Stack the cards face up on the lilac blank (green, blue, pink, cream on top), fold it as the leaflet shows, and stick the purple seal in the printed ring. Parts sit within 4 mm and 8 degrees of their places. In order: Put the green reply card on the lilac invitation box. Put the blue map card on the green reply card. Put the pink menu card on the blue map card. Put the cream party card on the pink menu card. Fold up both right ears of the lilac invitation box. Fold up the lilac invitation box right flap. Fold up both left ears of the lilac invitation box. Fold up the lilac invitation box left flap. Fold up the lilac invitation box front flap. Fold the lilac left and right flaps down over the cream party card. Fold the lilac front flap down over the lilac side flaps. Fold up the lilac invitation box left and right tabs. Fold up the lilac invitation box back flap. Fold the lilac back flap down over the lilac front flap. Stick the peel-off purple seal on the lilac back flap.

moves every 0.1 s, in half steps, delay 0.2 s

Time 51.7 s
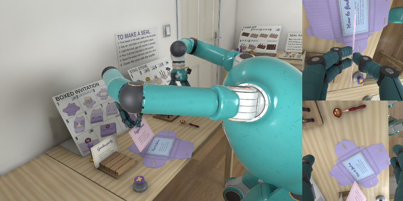C521 R528606517500600500569500428126t500425646i512574647m488574647e554556586 L479617474541590484582457462000t500507645i512493646m488493646e484562413

L562558537488486476500
L549548531491488479500
L535536523494492486500
L517518511497496494500
L505506503499498497500
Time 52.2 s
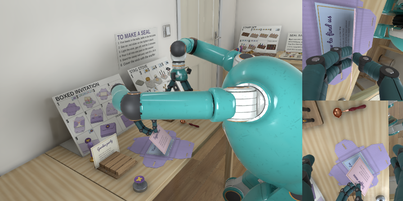C521 R528606517500600500569500428126t500425646i512574647m488574647e554556586 L495631484561577482573436477000t500507645i512493646m488493646e482573424

hold
hold
L498502504498504499500
L497504505496506500500
L497506505
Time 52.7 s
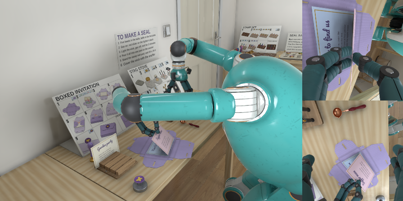C521 R528606517500600500569500428126t500425646i512574647m488574647e554556586 L497633485563575482572434479000t500507645i512493646m488493646e482576425

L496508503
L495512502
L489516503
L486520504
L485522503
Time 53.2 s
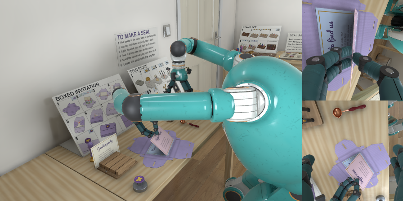C521 R528606517500600500569500428126t500425646i512574647m488574647e554556586 L495635486563575479572434478000t500507645i512493646m488493646e482577429

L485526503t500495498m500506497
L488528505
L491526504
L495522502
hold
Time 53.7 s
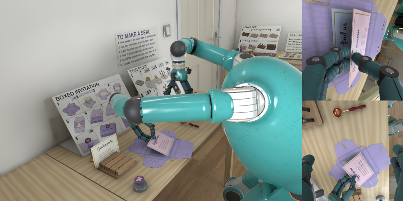C521 R528606517500600500569500428126t500425646i512574647m488574647e554556586 L491642487563575479571433478000t500507645i512492646m488492647e483582433

L500504500t500496499i500504499m500506498
Lt500499499i500502499m500502499
Lt500501500i500499500m500499500
Lt500502500i500498500m500498500
Lt500504500i500497499m500497499
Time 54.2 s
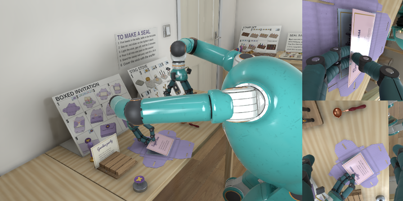C521 R528606517500600500569500428126t500425646i512574647m488574647e554556586 L491644487563575479571434478000t500507645i512491647m488491647e483583433

Lt500505500i500496499m500496499
Lt500506501i500496500
Li500498500
L498500499t500502500
L487500502t500501500
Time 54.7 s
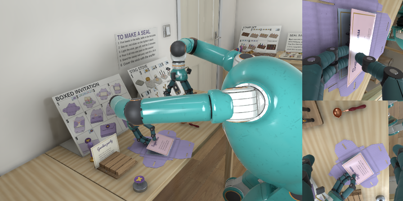C521 R528606517500600500569500428126t500425646i512574647m488574647e554556586 L491644487563575479572434478010t500514645i512487646m488486646e483583433

L476500508
L466496514
L461490513t500501500i500498500m500499500
L473470508e503482524
L492448503e498468499
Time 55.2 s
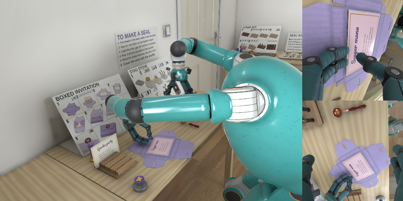C521 R528606517500600500569500428126t500425646i512574647m488574647e554556586 L485643489563575479571434478012t500515645i512486646m488486646e484583437

L500426500e496458491
L500416496502502501500e496454486
L492424485505504507500e494452472
L483446473508508515500e495456459
L477470463511512522500e496462444
